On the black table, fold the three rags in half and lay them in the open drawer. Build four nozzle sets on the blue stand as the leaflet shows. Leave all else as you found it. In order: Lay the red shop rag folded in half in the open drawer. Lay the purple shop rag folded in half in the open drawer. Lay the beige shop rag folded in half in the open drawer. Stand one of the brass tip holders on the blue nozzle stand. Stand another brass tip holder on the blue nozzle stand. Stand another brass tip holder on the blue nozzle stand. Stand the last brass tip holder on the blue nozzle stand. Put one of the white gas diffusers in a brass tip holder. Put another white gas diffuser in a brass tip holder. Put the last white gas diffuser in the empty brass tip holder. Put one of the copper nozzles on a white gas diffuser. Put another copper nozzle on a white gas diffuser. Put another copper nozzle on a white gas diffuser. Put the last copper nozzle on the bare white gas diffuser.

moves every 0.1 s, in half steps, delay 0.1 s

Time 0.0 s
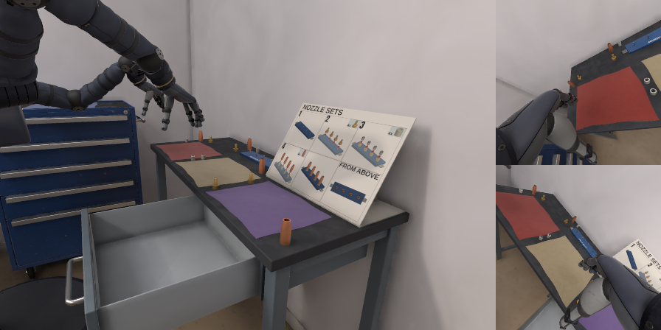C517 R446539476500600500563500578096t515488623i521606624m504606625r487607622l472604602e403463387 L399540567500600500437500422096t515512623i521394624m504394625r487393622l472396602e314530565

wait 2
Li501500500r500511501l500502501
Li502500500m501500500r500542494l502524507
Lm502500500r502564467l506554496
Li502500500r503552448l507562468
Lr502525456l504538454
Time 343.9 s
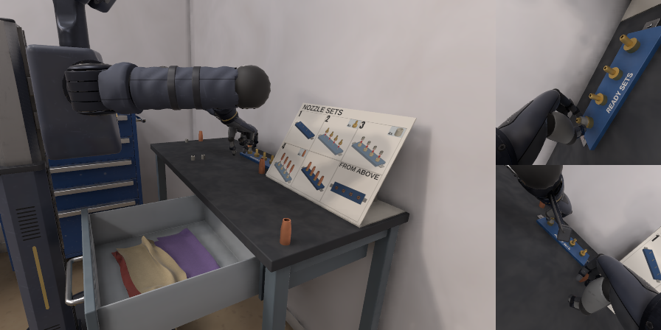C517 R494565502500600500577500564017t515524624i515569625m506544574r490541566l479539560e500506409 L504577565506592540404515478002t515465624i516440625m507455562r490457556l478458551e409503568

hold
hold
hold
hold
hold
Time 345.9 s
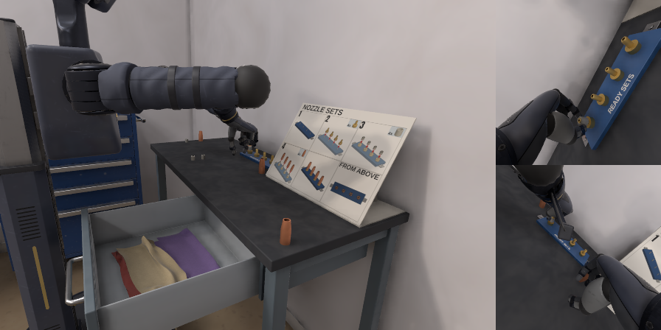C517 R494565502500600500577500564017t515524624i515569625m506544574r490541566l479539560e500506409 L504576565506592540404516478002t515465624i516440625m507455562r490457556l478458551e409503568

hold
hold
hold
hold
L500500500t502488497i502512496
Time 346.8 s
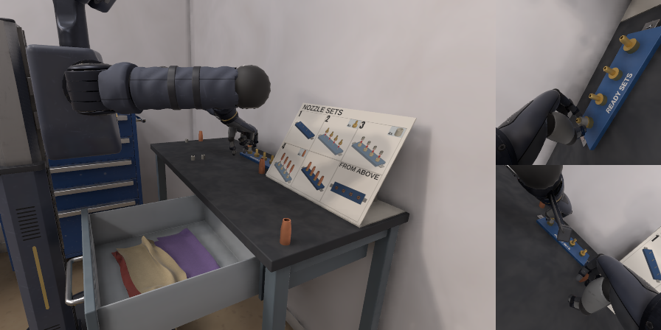C517 R494565502500600500577500564017t515524624i515569625m506544574r490541566l479539560e500506409 L504577565506592539404516478006t514467624i516438625m507455562r490457556l478458551e409504568

Lt500504500i500496500
Lt501506500i500495500m500501505r500502504l501502503
Li499496500m500501506l500501503
Lm500499507r500502507l501502505
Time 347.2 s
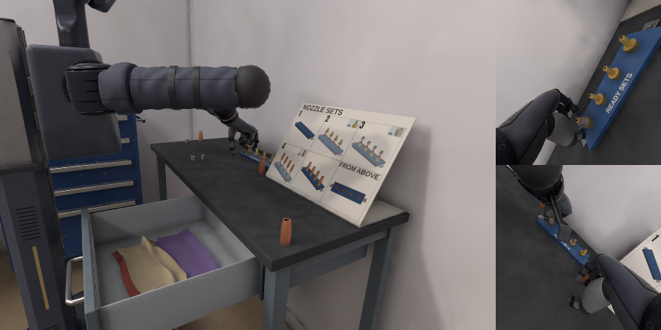C517 R494565502500600500577500564017t515524624i515569625m506544574r490541566l479539560e500506409 L504577565506592539404516478014t514473624i515433625m507456567r490459559l478459554e409504568

Lm500500506r500500504l500501503
Lm500500505r500500503l500500502
Lm500501504r500500502l500500502
Lr500500502
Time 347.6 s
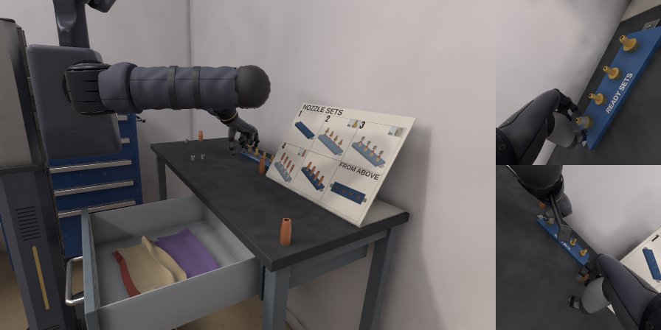C517 R494565502500600500577500564017t515524624i515569625m506544574r490541566l479539560e500506409 L504577565506592540404516478014t514474624i515432625m507457573r490459564l478460557e409504568

Lr500500502
Lr500500502l500500502
hold
Lr500501501l501500501
Ri499501500 L500496500
Rt500504499i500496499m500500499l500500499 L500486500l501501501
Rt500502500i500498500m500500501l501500500 L500474500496498501500e499478498
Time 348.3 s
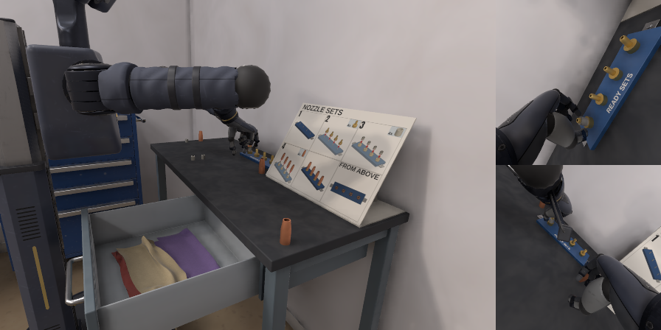C517 R494565502500600500577500564017t515525624i515569625m506544574r490541566l479539560e500506409 L505576565506592539404515478014t514474624i515432625m507457574r490460566l479461559e409503568

Rt500504500i500497500m500500499l500500499 L500462500494496502500
Rt501507499i501493499m500500497r500500497l500500498 L495456503492494500500
Rt500499500i500501500m500500501r499500500l500500501 L476458521488486501500
Ri500502501m500500502r500500501l500500501 L455464541484480500500
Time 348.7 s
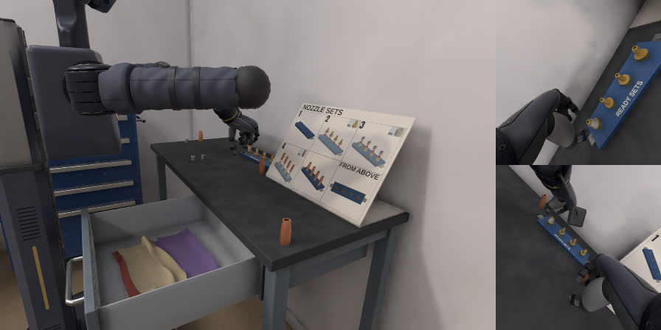C517 R494565502500600500577500564008t516530623i516564624m507543572r490541564l479539558e500506409 L502568566503594534405513471014t514474624i515432625m507457574r490460566l479461560e406498570

Ri499504501 L432470557484478500500e435480537
Rt500498501 L418478565484476500500e420484541
L416486565485478500500e421490537
R497502503 L419496560487478499500e421496531
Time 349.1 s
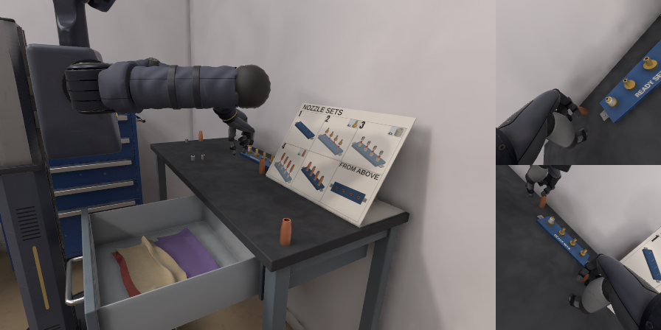C517 R494565502500600500576500564015t515526624i515568625m507543575r490541566l478539560e500506409 L487563579499597523411509455014t514474624i515432625m507457574r490460566l479461560e390495578

R488500516500498500500 L419500560489478497500e420500527
R473500530500494500500 L414502559489480497500
R457498548500490500500 L408502561491480498500
R444500562500488500500 L406504561491480498500
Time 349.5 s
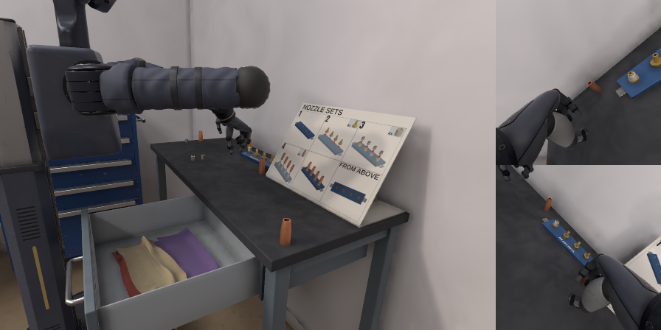C517 R489565508500600500574500567015t515526625i515568625m507543575r490541566l478539560e500506416 L469563592498599515420507441014t514474624i515432625m507457574r490460566l479461560e372496584

R439500567500488500500 L406506561491480498500e412512510
R439502567500488500500 L406506560489480497500e412508504
R440502563500488500500 L407506557489480497500
R441502561500488500500e475500572 L411508556491480498500
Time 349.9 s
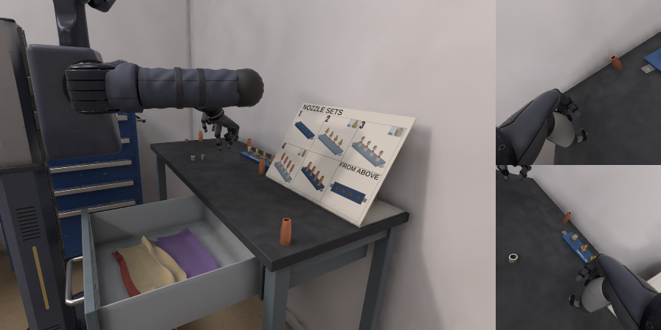C517 R476566523500600500567500574015t515526625i515568625m507543575r490541566l478539560e497507433 L449564605499600507430504429014t514474624i515432625m507457574r490460566l479461560e353498585

R442506563500490500500e473504571 L417510555491480498500
R438512564502492499500e469510572 L421510554491480498500
R436520564502492499500e465514571 L427514552493482498500
R438524564500492500500e458516571 L430518549496486499500
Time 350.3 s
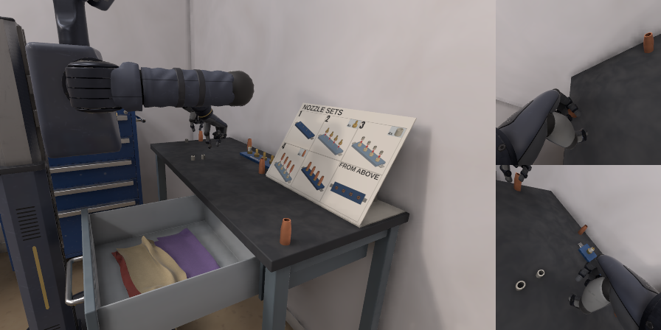C517 R464568537500600500562500578015t515526625i515568625m507543575r490541566l478539560e490509448 L432567616500600501440501420014t514474624i515432625m507457574r490460566l479461560e339502584

R446528555500492500500e463518557 L434526548498488501500
R455530543502492499500 L441534544500490500500e466514490
R474530525502494499500 L460540529500494500500
R488530511502496501500 L481538513500496500500
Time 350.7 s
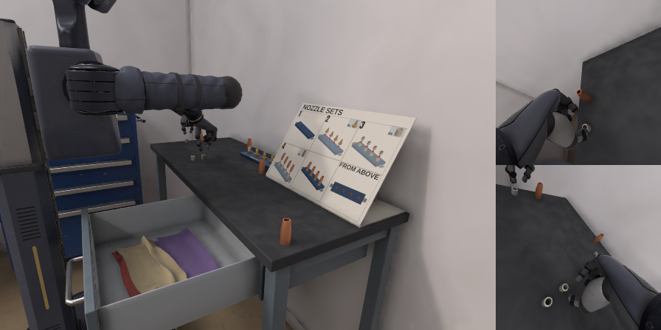C517 R454574546500600500558500582015t515526625i515568625m507543575r490541566l478539560e484512459 L420573625501600500446500416014t514474624i515432625m507457574r490460566l479461560e332505582

R500536500 L493540504
R502534499500498500500 L500536500
R500528500 L500530500
R498522501e498528499 L498520501
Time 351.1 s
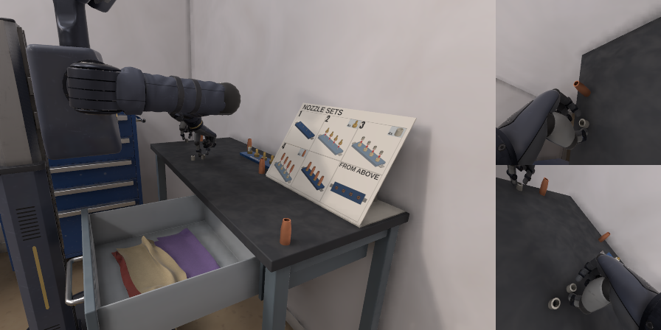C517 R454581547500600500557500582015t515526625i515568625m507543575r490541566l478539560e483517459 L420581626500600499447499415014t514474624i515432625m507457574r490460566l479461560e333507582

R500512500 L500510500
R501504498
hold
hold
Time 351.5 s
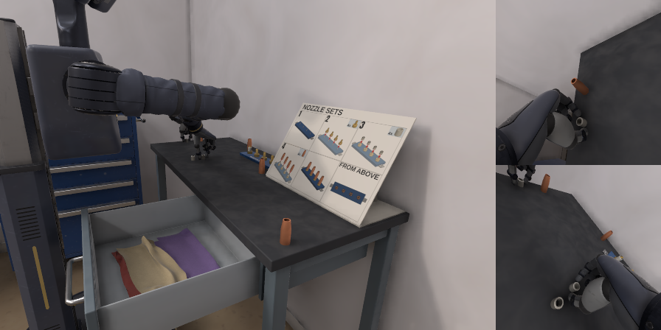C517 R454583547500600500557500582015t515526625i515568625m507543575r490541566l478539560e483520459 L420583626500600500447500415014t514474624i515432625m507457574r490460566l479461560e333507583

Rt500505500i500495500 Lt501496500i500503500
R498500501t500506500 Li500504500
Rt500506500i500494500 Lt500496500i500504500
Rt500505500i501494500 Lt500496500i500504500
Rt500505500i501494500 Li500504500
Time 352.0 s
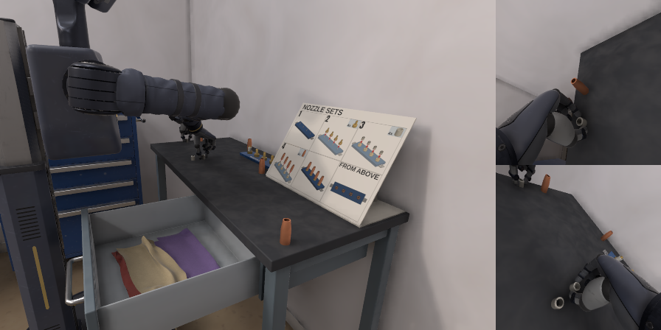C517 R454583547500600500557500582006t515531625i515563626m507543575r490541566l478539560e483520459 L420583626500600499447500415009t515470624i515436625m507457574r490460566l479461560e333507583

Rt500503500 Lt500497500i500505500
Rt500504498i500495498m500500499r500500499 Lt500496500i501505500
Rt501509497i501491497m500500497r500500497l501500498 Lt500499500i500502500
Rt501512496i502489496 Lt501495498i501505498m499500499r500500499l500500499
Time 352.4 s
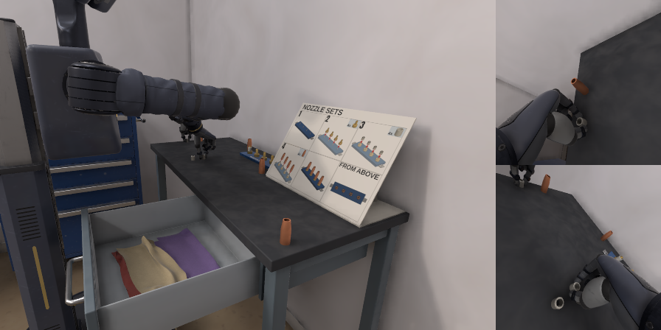C517 R454583547500600500557500582004t515532625i515560626m507544574r490541566l478539560e483520459 L420583626500600500447500415005t515468625i515439626m507457574r490460566l479461560e333507583

Rm500500497r500500497l501500497 Lt501491497i501509497m500500497r500500497l500500497
Rt501513496i502489496m500500497r500500497l501500497 Lt501489496i502510496l501500497
Rm500500497 Lt501489497i502510497m500500497r500500497
R500494500m500500497r499500497l500500498 L500494500m500500497r500500497l501499497
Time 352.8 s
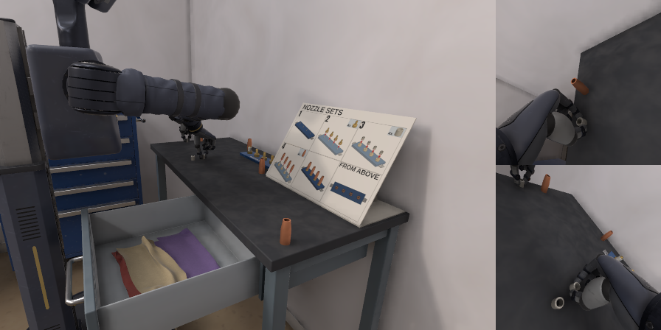C517 R454583547500600500557500582003t515533624i516560625m507544570r491540562l479539556e483520459 L420583626500600499447500415003t515467624i516440625m507456571r490460563l479461557e333507583

R500484500m500500497r499500497l500500498 L500484500m500500497
R500474500 L499472498m500500497r500500497
R499464498m500500497r500501497l500501498 L501462498i501511496m500500497r500500497l500500498
R508458490500502500500 L508458492
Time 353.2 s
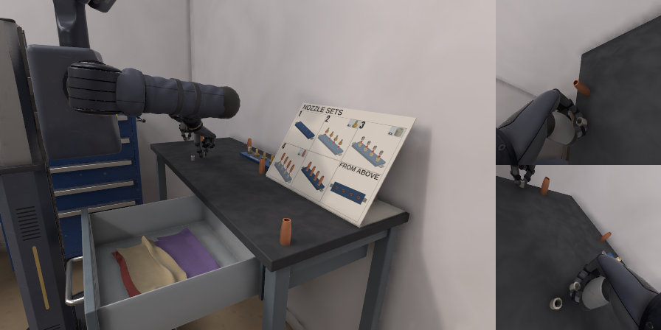C517 R454579547500600500557500582003t515534624i516560625m507544567r490540559l479539554e483517459 L419579626500600500447500415003t515466624i516440625m507456568r490460560l479460555e332506582

R521458476500506500500m500500497l500501498 L520458482500504500500m500500497r500499497l500500498
R536462462500508500500 L537460468501508502500
R545470449500508500500m500501498r500501499l500501499e533478452 L552464453501510502500
R549478444500510500500e535476445 L561474447500510500500m500499498r499499499l500499499
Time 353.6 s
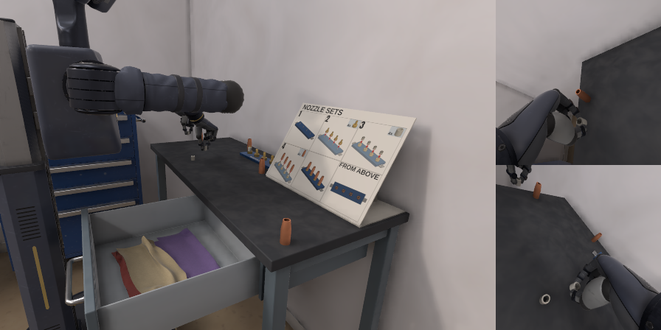C517 R459571541500600500560500580003t515534624i516560625m507544564r490541557l478541552e489513451 L425570621500600500444500417003t515467624i516440625m507456565r490459557l479460552e335504583

R551486443500510500500 L563484447500514500500e542484510
R551492441498510501500t502512497r500501499 L565492446500518500500e544480509
R553490441498512501500 L568490445499520498500r500498499l500499499
R556494438498512501500 L571494440500520500500
